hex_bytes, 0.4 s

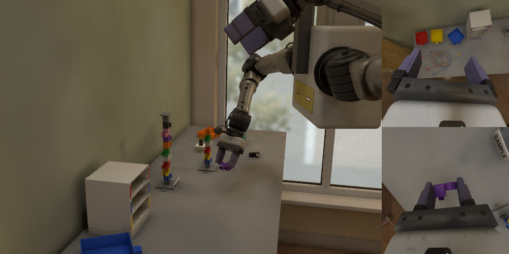R 132 527 1477, -34 85 -41, -80 -3 61, 47. L 102 36 829, -76 63 17, 41 26 87, 94. Base. Camera 643, 0 25 97, 100 0 0

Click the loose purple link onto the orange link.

7C5A755A479154CA7795D800800800800800800000800800800
